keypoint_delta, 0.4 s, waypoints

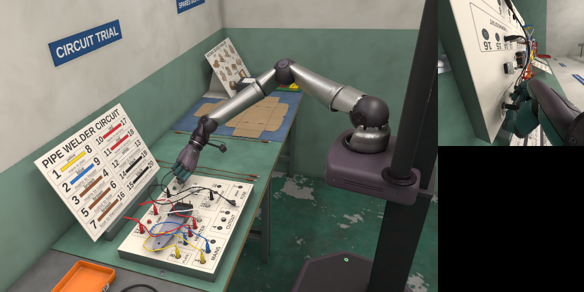R -204 756 1077, -65 76 0, 0 -1 -100, 12, tips 17 28 106, 17 66 107, 6 43 75, -10 40 66, -21 39 59. Base. Camera 1591, -3 50 87, 100 7 0

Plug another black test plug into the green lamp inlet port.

R490490499520515503518515503t500500499i500500500m500500501r500500503l501501499 B500500500
